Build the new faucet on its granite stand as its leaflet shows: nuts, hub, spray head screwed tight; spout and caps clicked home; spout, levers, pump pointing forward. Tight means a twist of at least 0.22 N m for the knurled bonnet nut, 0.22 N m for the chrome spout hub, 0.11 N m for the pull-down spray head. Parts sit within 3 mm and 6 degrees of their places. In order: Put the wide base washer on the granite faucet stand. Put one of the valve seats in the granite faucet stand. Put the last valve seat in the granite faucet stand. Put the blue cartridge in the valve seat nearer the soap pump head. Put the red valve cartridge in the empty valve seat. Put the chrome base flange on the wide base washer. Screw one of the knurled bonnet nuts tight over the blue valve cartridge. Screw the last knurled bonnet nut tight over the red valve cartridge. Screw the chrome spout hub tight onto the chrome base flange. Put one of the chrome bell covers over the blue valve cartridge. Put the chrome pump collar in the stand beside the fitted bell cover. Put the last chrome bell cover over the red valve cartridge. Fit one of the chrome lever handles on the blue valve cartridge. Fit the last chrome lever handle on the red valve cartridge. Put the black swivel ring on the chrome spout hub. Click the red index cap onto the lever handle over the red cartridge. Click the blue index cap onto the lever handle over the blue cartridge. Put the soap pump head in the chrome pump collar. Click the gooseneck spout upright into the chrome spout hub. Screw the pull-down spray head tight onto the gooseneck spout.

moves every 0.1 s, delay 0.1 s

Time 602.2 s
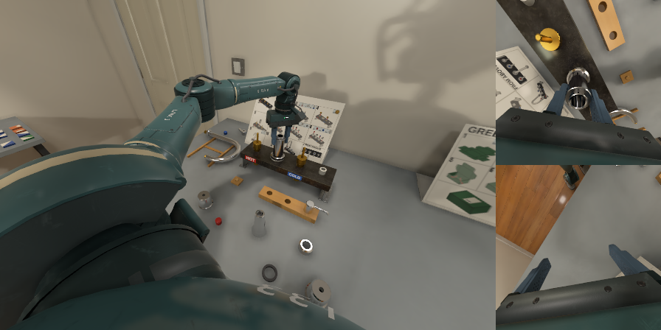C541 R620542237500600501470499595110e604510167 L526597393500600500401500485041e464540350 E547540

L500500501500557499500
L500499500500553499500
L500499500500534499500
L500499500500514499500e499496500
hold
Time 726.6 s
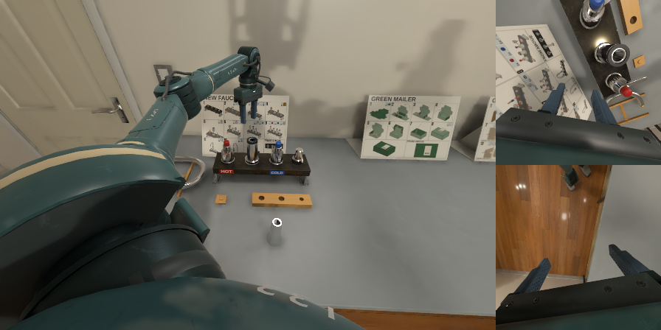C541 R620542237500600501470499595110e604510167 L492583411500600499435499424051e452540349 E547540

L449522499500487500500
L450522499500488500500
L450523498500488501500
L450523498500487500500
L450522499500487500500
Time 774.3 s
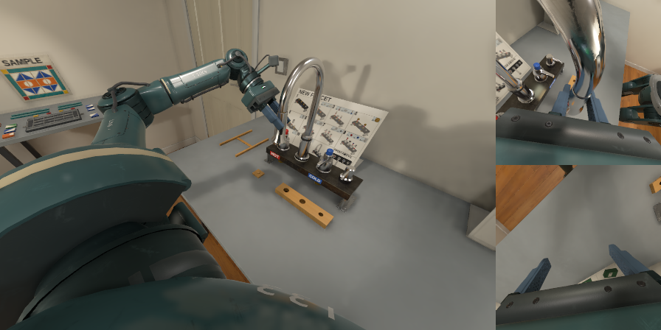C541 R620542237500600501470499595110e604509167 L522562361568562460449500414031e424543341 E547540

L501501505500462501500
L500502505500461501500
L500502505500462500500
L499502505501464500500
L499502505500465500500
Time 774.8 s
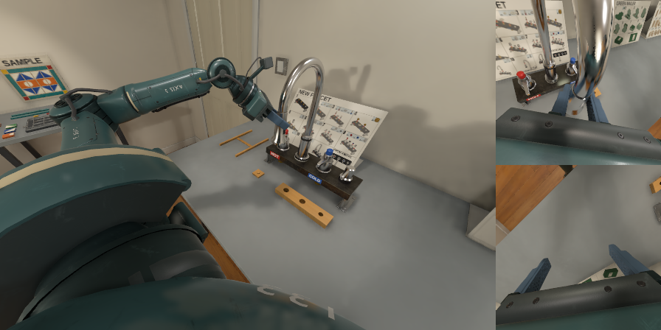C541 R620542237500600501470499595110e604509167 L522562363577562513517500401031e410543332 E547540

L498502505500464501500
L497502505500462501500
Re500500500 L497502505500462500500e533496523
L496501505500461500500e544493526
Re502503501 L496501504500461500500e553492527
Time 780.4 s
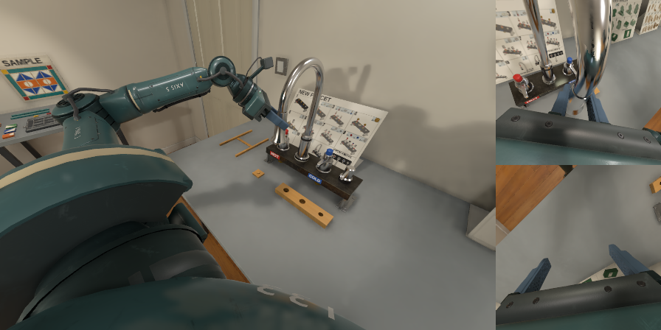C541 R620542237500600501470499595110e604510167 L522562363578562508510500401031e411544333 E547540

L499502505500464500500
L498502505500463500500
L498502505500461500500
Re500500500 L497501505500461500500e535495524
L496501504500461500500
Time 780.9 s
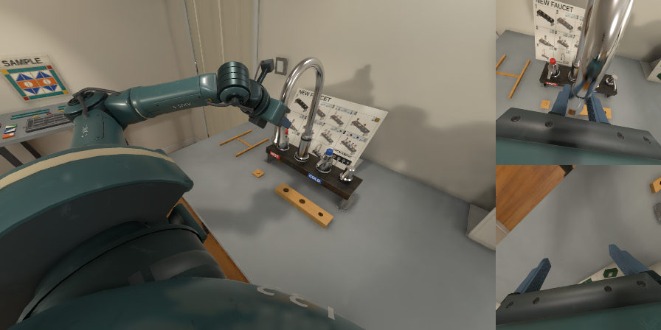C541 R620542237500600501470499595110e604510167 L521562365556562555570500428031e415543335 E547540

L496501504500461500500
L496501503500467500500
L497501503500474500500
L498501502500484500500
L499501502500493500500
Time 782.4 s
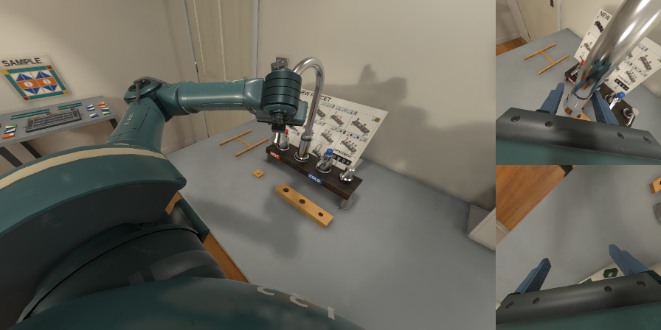C541 R620542237500600501470499595110e604510167 L519562366521562576597500474053e439541347 E547540

L504500498499538500500
L504501496500543500500
L503500496500544500500
L503499496500542500500
L503499496500540499500
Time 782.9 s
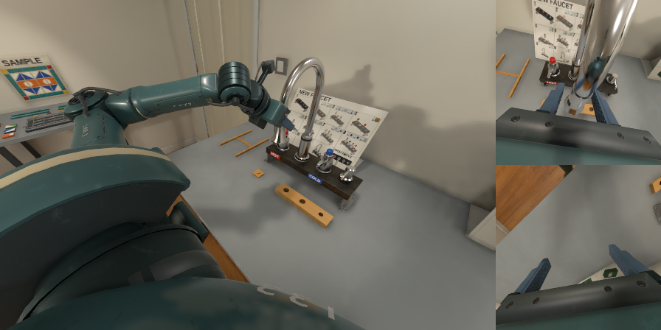C541 R620542237500600501470499595110e604510167 L521563364563563545558500418053e415543335 E547540

L502499496500537499500
L501499497500536499500
L501499496500537499500
L501500495500541500500
L500500494500544499500
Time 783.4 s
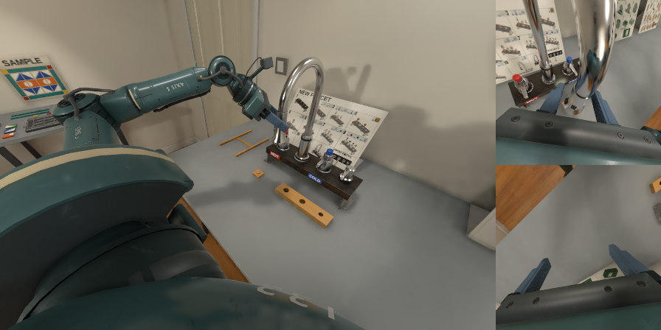C541 R620542237500600501470499595110e605510167 L522562363578562495494500400053e412544333 E547540

Re500500501 L499500494500545499500e538497524
L498499494500546499500
L497498495501546500500
L497501495500542500500
L497501497500533500500
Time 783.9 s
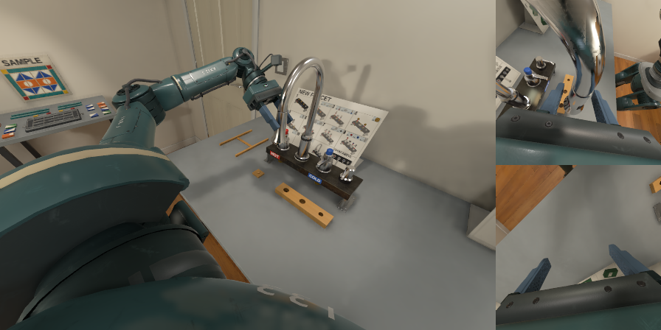C541 R620542237500600501470499595110e604510167 L520562360551562440424500435053e433542345 E547540

L498501498500522500492
hold
L499501500501503501500
L499501500501500501492
hold
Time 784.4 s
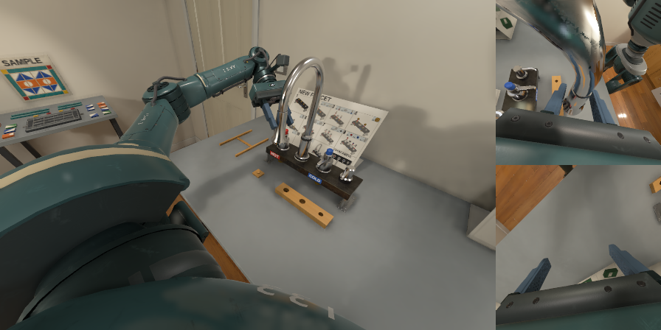C541 R620542237500600501470499595110e604510167 L520562359533562429409500458041e447542349 E547540

L500500500500500500492
hold
L500500500500500500492
hold
hold
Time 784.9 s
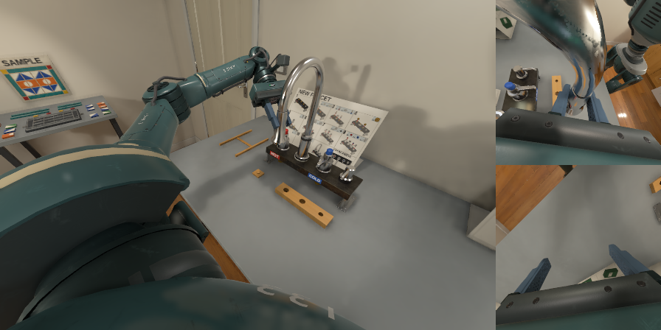C541 R620542237500600501470499595110e604510167 L520562359533562429409500458031e447542349 E547540

L500500500500496500500
L501500501500489500500
L502500501500479500500
L503500502500470500500
L503500503500464500500
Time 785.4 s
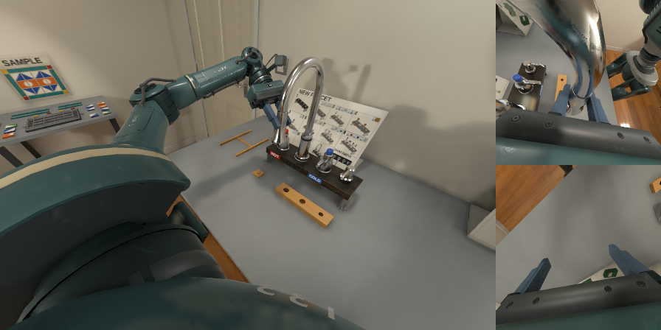C541 R620542237500600501470499595110e604510167 L521562360547562438421500439031e441543347 E547540

L503500504500461500500
L502500504500461500500
L502500505500461500500
L501501505500461500500
L500501505500461500500
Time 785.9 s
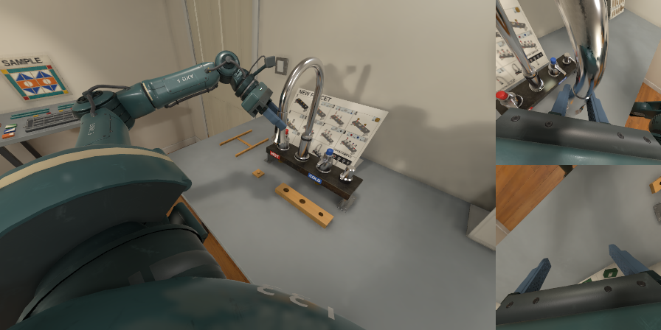C541 R620542237500600501470499595110e605510167 L522562362576562483478499402031e418543337 E547540

L500501505500462500500
L499501505500464500500
L499501505500464500500
L498502505500464501500
L498502505500462501500
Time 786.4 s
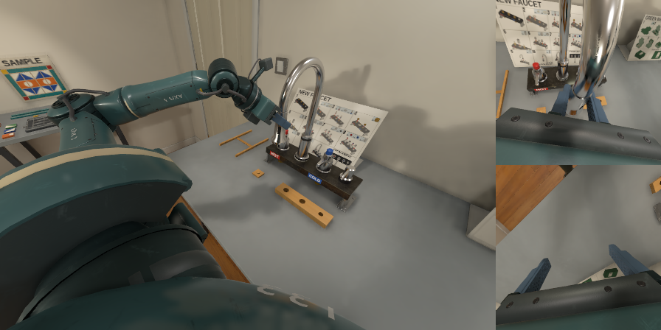C541 R620542237500600501470499595110e604510167 L522562364571562534544500410031e410543332 E547540

L497501505500461500500e532496521
L496501504500461500500e542493525
L496501504500461500500e551492526
L496501503500464500500
L497501502500472501500
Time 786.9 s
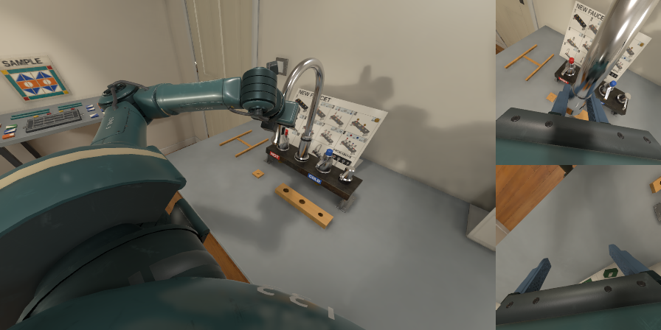C541 R620542237500600501470499595110e604510167 L520562365532562572592499460031e428541343 E547540

L497500502500481501500
hold
hold
hold
L499500501500500501522
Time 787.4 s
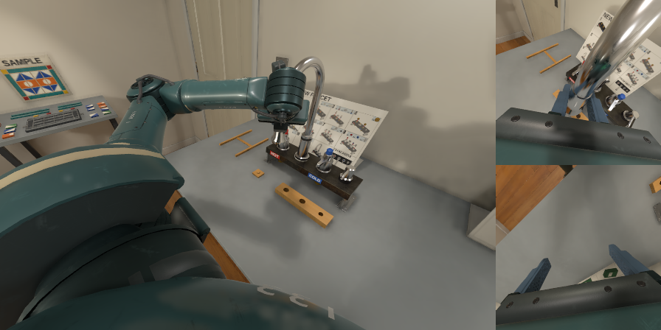C541 R620542237500600501470499595110e604510167 L519562366515562577598499481031e441540347 E547540

hold
hold
hold
L501500500500500500500
hold
L501501500500504500500
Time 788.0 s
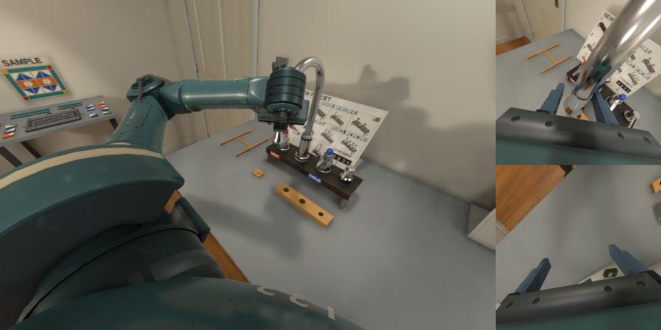C541 R620542237500600501470499595110e604510167 L519562366515562577598500481053e441540347 E547540

L501501499500513500500
L502500499500524500500
L503500499500535500500
L504501497499542500500
L504501496499545500500
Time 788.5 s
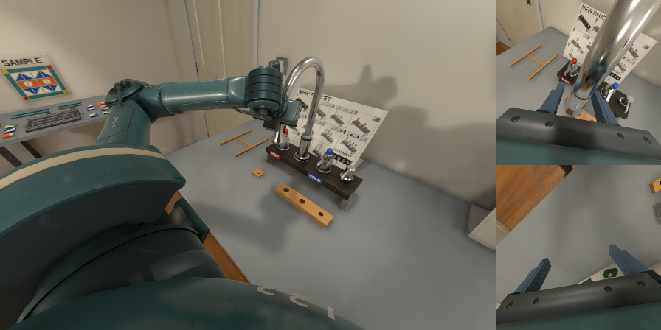C541 R620542237500600501470499595110e604510167 L520562366538562569588500452053e427542342 E547540

L504500496500543500500
L503499496500539499500
L502499496500536499500
L501499497500536499500
L501499496500537499500
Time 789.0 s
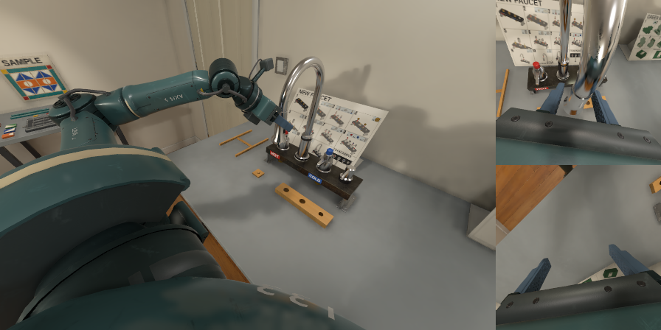C541 R620542237500600501470499595110e604510167 L522562363574563526533500406053e410543332 E547540

L501500495500540500500
L500500494500542500500
L499499494500544499500e534497522
Re500497499 L498499494500546499500e543495525
L498500494500547499500
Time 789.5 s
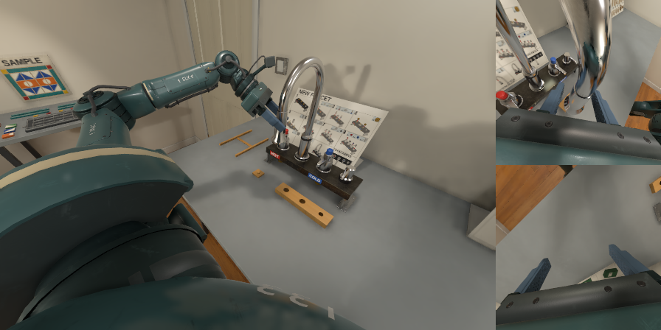C541 R620542237500600501470499595110e604510166 L521563362573562471463499407053e420544338 E547540

L497501495501544500500
L497501497501536500500
L497500498500527500492
L498500499500514501500
L500500499500505501492
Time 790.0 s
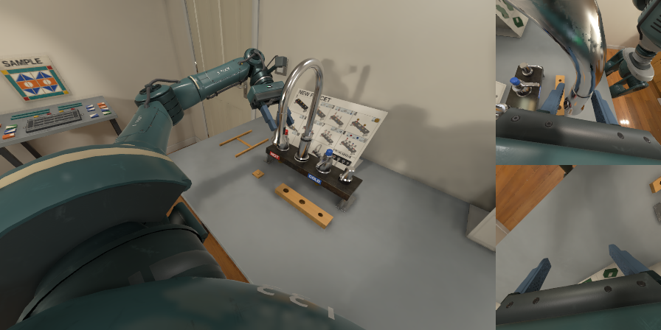C541 R620543237500600501470499595110e604510166 L520563360537561430412500453048e445543348 E547540

hold
L500500500500500500492
hold
L500501500501500500492
hold
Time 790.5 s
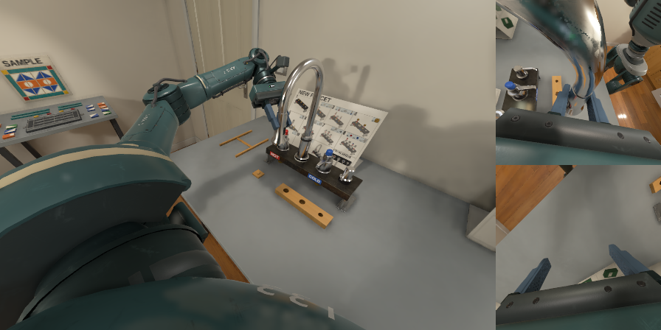C541 R620542237500600501470499595110e604510166 L520563359534562429410499457032e447543349 E547540

L500501500500499500500
L501501500500492500500
L502501501500483500500
L503501502500473500500
L503501503500465500500
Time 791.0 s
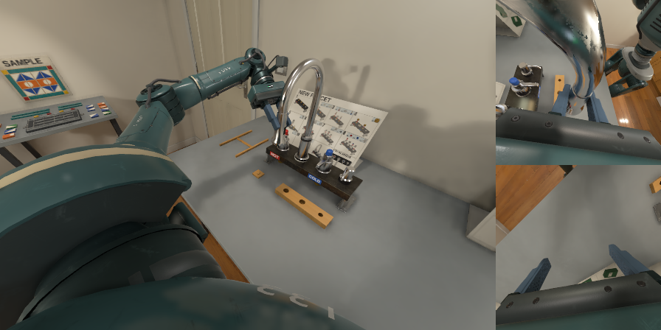C541 R620542237500600501470499595110e604510166 L520563360542562434416500446031e442543348 E547540

L503501504500461500500
L503501504500461500500
L502501505500460500500
L502501505500461500500
L501501505500462500500
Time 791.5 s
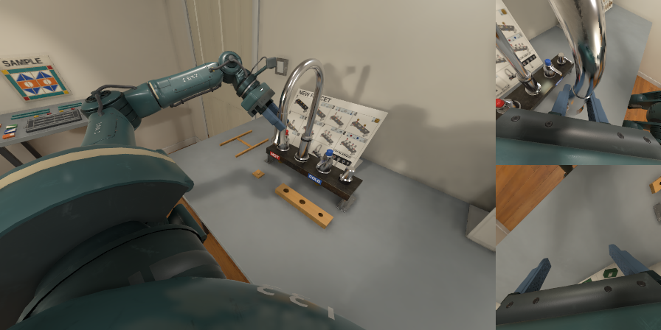C541 R620542237500600501470499595110e605510167 L522563361574562475468500405031e418544338 E547540

L500502505500463500500
L500502505500464500500
L499502505500464500500
L499502505499464500500
L498502505499463500500
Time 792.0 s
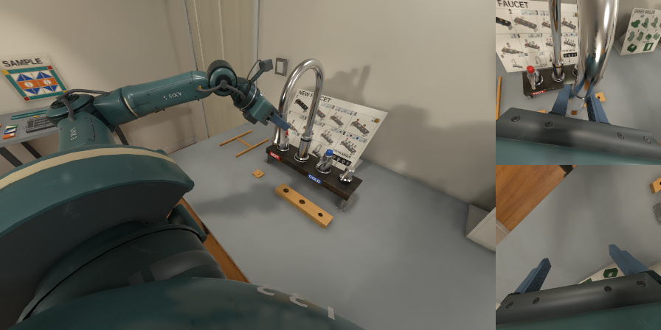C541 R620542237500600501470499595110e605510167 L522563364574562527534501406031e410543332 E547540

L498502505499462500500
Re499500500 L497501505500460500500e539496526
L496501504500459500500
L495501502499459500500
L495501502499465500500
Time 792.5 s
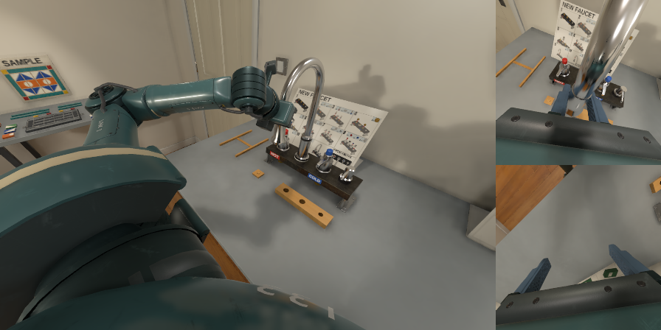C541 R620542237500600501470499595110e604510167 L520562365541561568585500448031e425542342 E547540

L496501501499473500500
L497501499499484500500
hold
hold
hold
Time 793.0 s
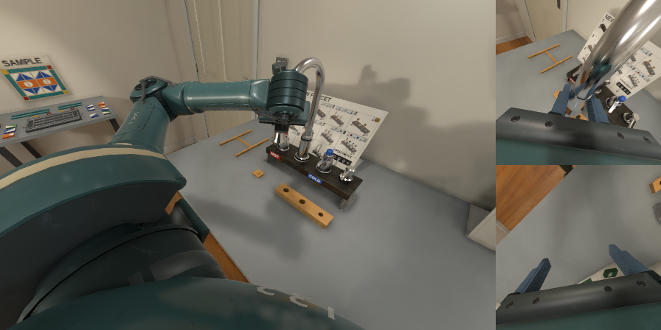C541 R620542237500600501470499595110e604510166 L519562366514561578599499484031e442541347 E547540

L499500500499499501525
hold
L500500500
hold
hold
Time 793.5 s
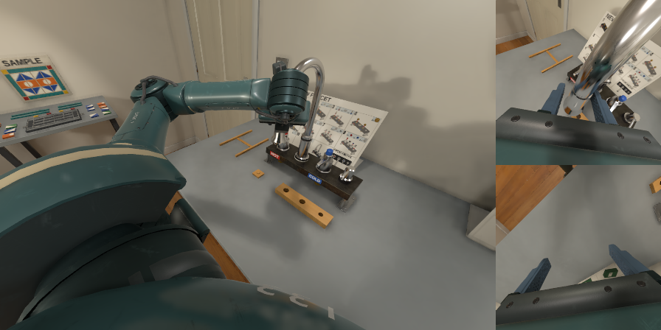C541 R620542237500600501470499595110e604510166 L519562366513562578599500484055e442540348 E547540

hold
L500500500500503500500
L501500500500511500500
L501500500500518500500
L502500499500521500500
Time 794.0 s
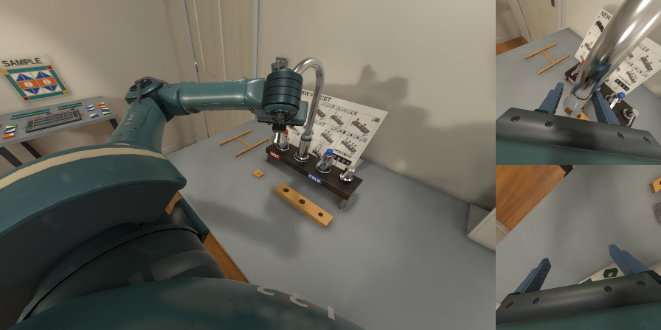C541 R620542237500600501470499595110e604510166 L519562366520562576597500475056e439541347 E547540

L500498495500519500500
L494493485500511500500
L488487476499503500500
L484483468497500502500
L482480464493500504500e501485499
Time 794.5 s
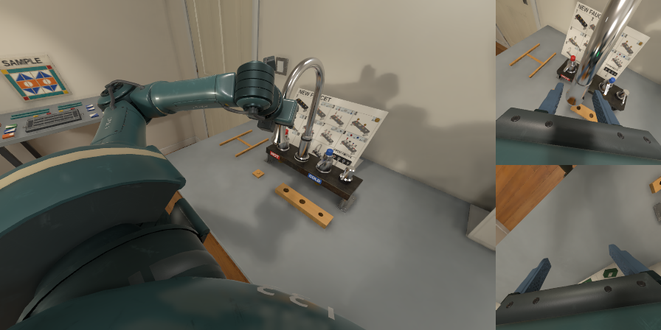C541 R620542237500600501470499595110e604510166 L516559358535563569589500455056e428541343 E547540

L480477460488500506500e506483501
L479476460486499507500e509481502
L482479465487499507500e512483503
L487484476491499505500
L493492488495500503500
